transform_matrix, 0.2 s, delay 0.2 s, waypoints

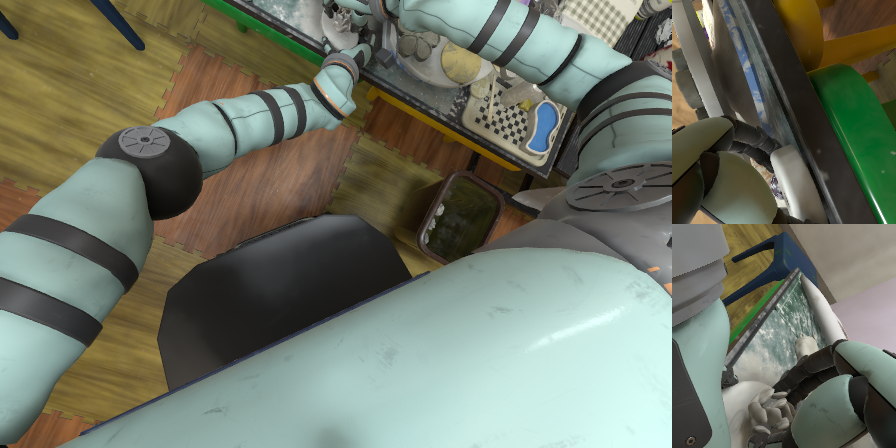R 567 -273 50, 11 -13 -99, 79 61 0, 34, tips 13 15 105, 18 63 106, 3 61 106. L 552 -274 16, 83 -4 -55, 5 100 0, 57, tips 13 -6 105, 17 -76 105, 3 -75 105. Camera 287 -27 595, -12 -17 -98, -35 -91 21
right matrix: -0.606 0.789 0.107 0.567 0.777 0.615 -0.135 -0.273 -0.172 0.002 -0.985 0.050; gripper: 0.034; thumb: 0.013 0.015 0.105; index: 0.018 0.063 0.106; middle: 0.003 0.061 0.106
left matrix: -0.549 0.049 0.835 0.552 0.027 0.999 -0.041 -0.274 -0.836 0.000 -0.549 0.016; gripper: 0.057; thumb: 0.013 -0.006 0.105; index: 0.017 -0.076 0.105; middle: 0.003 -0.075 0.105

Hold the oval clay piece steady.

right matrix: -0.601 0.791 0.115 0.566 0.777 0.612 -0.148 -0.272 -0.187 0.001 -0.982 0.033; gripper: 0.019; thumb: 0.014 0.024 0.104; index: 0.018 0.057 0.105; middle: 0.003 0.058 0.104
left matrix: -0.549 0.049 0.835 0.551 0.028 0.999 -0.040 -0.273 -0.836 0.001 -0.549 0.016; gripper: 0.042; thumb: 0.013 -0.017 0.104; index: 0.017 -0.069 0.105; middle: 0.003 -0.071 0.105
